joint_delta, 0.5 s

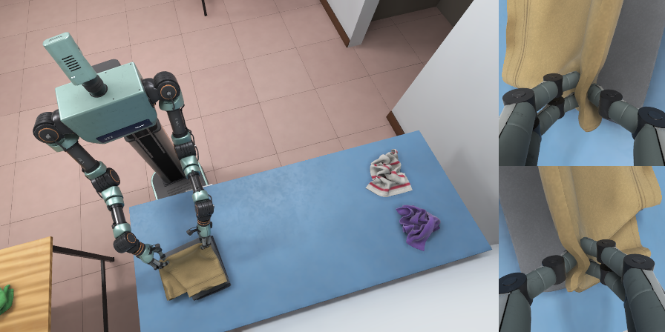R joints 21 -8 73 14 -66 4, 637 -97 918, 45 35 -82, 89 -17 42, 1, tips 0 -12 143, 12 5 147, -12 7 145. L joints 21 -7 74 14 -66 4, 634 102 917, 45 -35 -82, -89 -18 -41, 3, tips 0 12 142, 12 -8 146, -12 -7 146. Torso joints 854. Base. Camera 922 277 2301, -38 13 -91, 40 92 -4

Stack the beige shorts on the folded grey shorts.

R483505474514518484499t500522488i500476486m500483491 L482504477511517485497t500479489i500520490m500519489 B500500500
